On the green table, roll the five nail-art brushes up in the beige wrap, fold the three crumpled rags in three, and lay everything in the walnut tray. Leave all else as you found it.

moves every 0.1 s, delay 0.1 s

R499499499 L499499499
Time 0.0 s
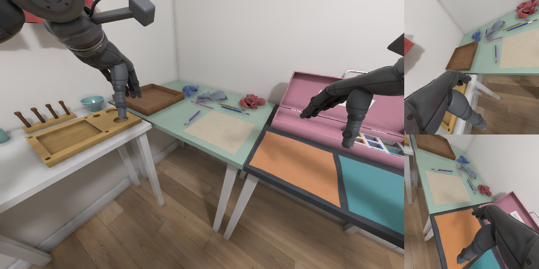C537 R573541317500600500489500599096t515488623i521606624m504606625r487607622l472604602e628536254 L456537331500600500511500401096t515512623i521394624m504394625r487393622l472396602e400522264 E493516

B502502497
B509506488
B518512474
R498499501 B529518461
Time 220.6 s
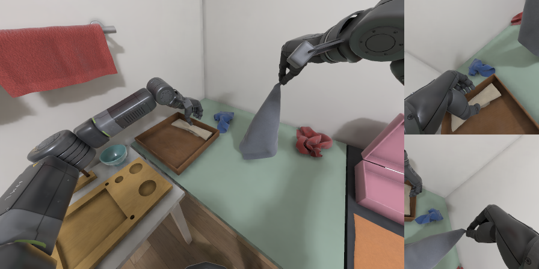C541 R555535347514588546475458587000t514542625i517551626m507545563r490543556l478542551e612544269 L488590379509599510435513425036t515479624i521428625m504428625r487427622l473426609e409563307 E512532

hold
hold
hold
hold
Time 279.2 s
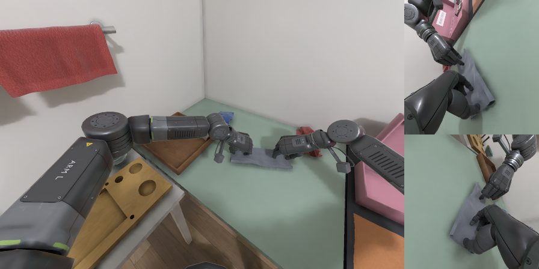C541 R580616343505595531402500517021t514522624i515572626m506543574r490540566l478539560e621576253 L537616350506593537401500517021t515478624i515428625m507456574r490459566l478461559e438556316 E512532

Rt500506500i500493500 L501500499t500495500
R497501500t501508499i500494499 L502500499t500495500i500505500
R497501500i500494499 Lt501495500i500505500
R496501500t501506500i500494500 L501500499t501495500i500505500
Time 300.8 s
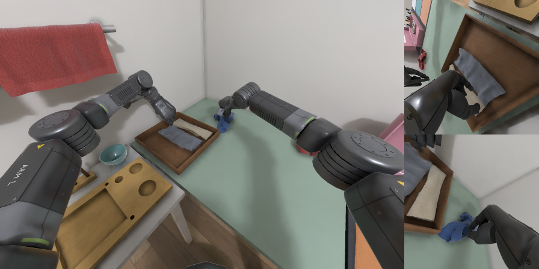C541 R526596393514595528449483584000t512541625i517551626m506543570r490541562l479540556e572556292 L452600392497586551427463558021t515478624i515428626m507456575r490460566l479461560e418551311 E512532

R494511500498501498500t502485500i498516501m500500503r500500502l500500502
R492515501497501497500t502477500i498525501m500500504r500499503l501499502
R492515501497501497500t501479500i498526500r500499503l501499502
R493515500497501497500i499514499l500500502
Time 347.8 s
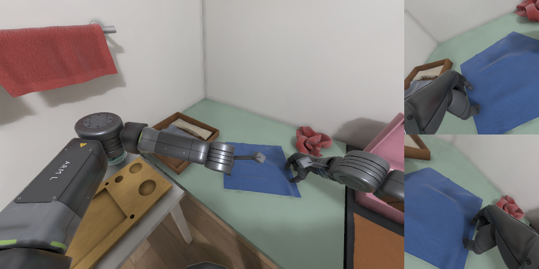C541 R579616323485599504514499599023t515521624i516574625m507544574r490540566l479539559e631569234 L522616331514599498486500401024t515480624i515426626m507457575r490459566l478461559e434556316 E512532

R499501500498500500500
Ri500497500 Li500506500
Rt500504500i500496500 Lt500495500i500506500
Rt500504500 L499501499i500506500
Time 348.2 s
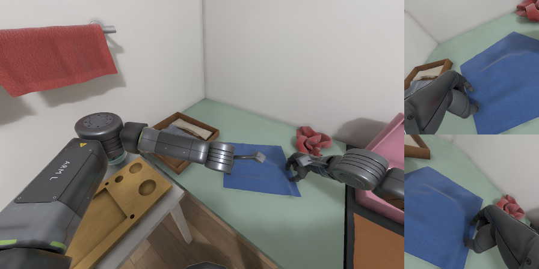C541 R579616323485599502515500599018t515524624i515571625m507544574r490540566l479539559e631568235 L522616332514599498486500401016t515475624i515432626m507457575r490459566l478461559e434556316 E512532

Ri500496500 Lt500495500i501507500
Rt500504500i500496500 Lt500495500i501507500
Rt500504500 Lt500495500i501507500
Ri500496500 Lt499495500i500507500
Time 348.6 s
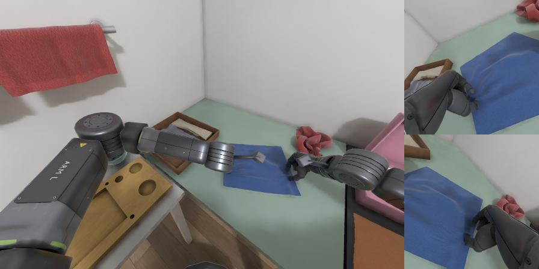C541 R579616323485599502515500599013t515527624i515568625m507544574r490540566l479539559e631568235 L522616332514599498486500401008t515471625i516439626m507457575r490459566l478461559e434556316 E512532

Rt499504500i500496500 Lt499495500i500508500
Rt499504500i500496500 Lt500494500i501508499
Rt499504500i500496500 Lt500494499i501508498
Rt500504500i501496500 Lt500494499i501507498
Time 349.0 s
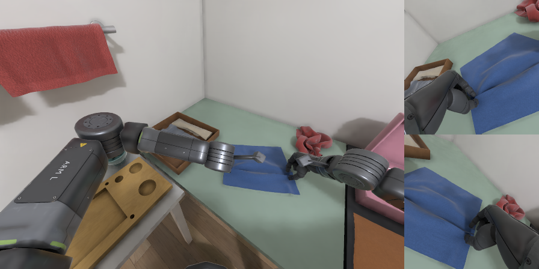C541 R579616323485599502515500599007t515532624i515563625m507544574r490540566l479539559e631568235 L522616331514599498486500401000t515465625i516448626m507457575r490459566l478461559e434556316 E512532

Rt500504500i501496500 Lt500494500
Rt500505500i501495500 Lt500499500
Rt499505500 Lt500496499i500502500
Rt499505500i500495500 Lt501491497i502508497m500500498r500500499l501500499
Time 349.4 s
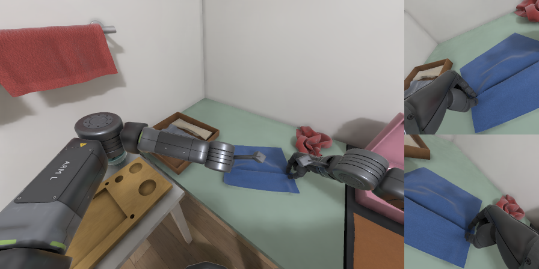C541 R579616323485599502515500599001t516535625i516559625m507544574r490540566l479539559e631568235 L523616331514599498486500401000t515465625i517448626m507457575r490459566l478461559e434556316 E512532

Rt499505500i500495500 Lt501486496i502512496m500500497r500500497l501500497
Rt499506500i500495500 Lt501484495i502512495m500500497
Rt500507499i501494499 Lt501483495i502512495m500500497r500500497
Rt500504499i501493499 Lm500500497r500500497l501499498
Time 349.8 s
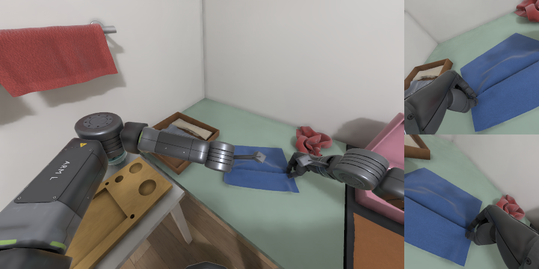C541 R579616323485599502514500599000t515538626i516556626m507544574r490540566l479539559e631568235 L523616332514599498486500401000t515464625i517449626m507457571r490460563l479461557e434556316 E512532

Ri501495499 Lm500500497l501499498
Rt500509497i501492497m500500499 Lm500500497r500500497l500499498
Rt501514496i502488496m500500497r500500497l500500498 Lm500500497r500500497l500500498
Rt501516495i502486495 Lm500500497l500500498
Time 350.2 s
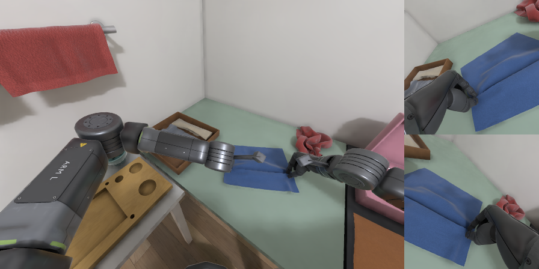C541 R579616323485599502514500599000t515539625i516555626m507544574r490540566l479539559e631568235 L523616331514599498486500401000t515463625i519448626m507457568r490460560l479460554e434556316 E512532

Rm500500497r500500497l501500497 Lm500500497r500499497l500499498
Rm500500497r500500497 Lm500500497
Rm500500497r500500497l501501498 Lm500499498l500499499
Rm500500497r500500497l500500498 Lr499499499l500499499
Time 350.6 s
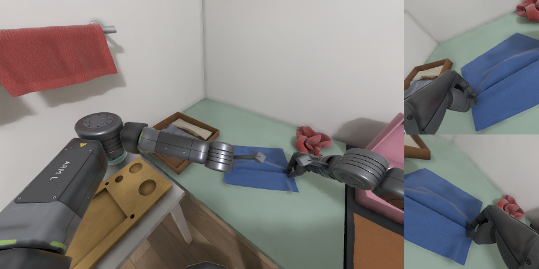C541 R579616323485599502514500599000t514539625i516554626m507544570r490540562l479539556e631568235 L523616331514599498486500401000t516463625i519448626m507457564r490459557l479459552e434556316 E512532

R500500499t502520492i503481492m500500497r500500497l500500498 L499500500t502480493i502520492r499498499
R500497499t503525490i504477490m500500497l500500498 L499497499t502475491i503524489m500499500
R499492499i502477489m500500497r500501498l500501498 L499492499t502475490
R499486498m500500497l500501498 L499486498t503474490i505523489m500499499
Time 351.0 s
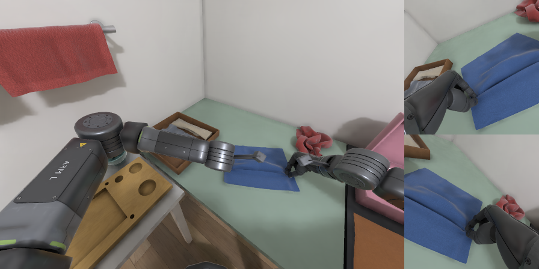C541 R579615323485599502514501599000t512543624i519552626m507544565r490540558l479540553e631568234 L522615331514599498486500401000t515464625i517450625m507455563r490457556l478458551e434555316 E512532

R499480497m500501498r499501498 L498480498t503474490
R499476497m500501498r499501499l500501499 L498476497
R499479498l500501499 L498479498
R499488499r500501499 L499488499
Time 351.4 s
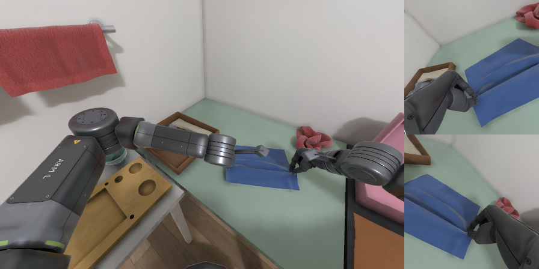C541 R579607322485599502515500599000t511543624i517552626m507545563r490541557l478541551e631566234 L522607331514599498486500401000t515463625i517449625m507455563r490457556l478458551e433551316 E512532

Rr500501499
Rr500502499
R499499499
hold
hold
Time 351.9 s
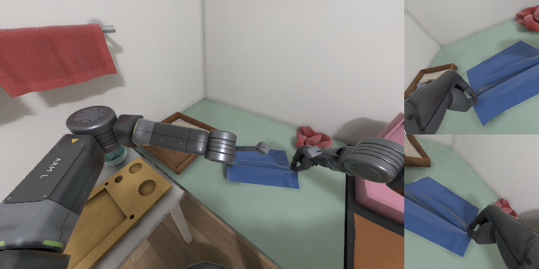C541 R579607322485599502514500599000t511543624i517552626m507545562r490543556l478542551e631565234 L522607331514599498486500401000t515463625i517449625m507455563r490457556l478458551e433551315 E512532

hold
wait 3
R499490498501500499500 L498490498501500500500e500492499
R499481497502500499500 L497481496502500500500e499487499
R499470496503500499500 L497471495503500499500e498482498
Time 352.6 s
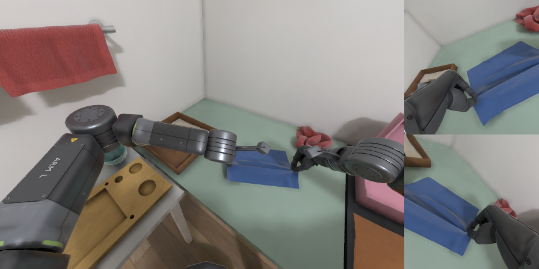C541 R579605322486599502514500599000t511543624i517552626m507545562r490543556l478542551e631565234 L522605330514599499486500401000t515463625i517449625m507455563r490457556l478458551e433551315 E512532

R499467495503500500500 L497468495503500499500
R499462495504500500500 L498463495503500499500
R498463494503500499500 L498462495503500500500
R499463494503500499500 L497463494503499500500
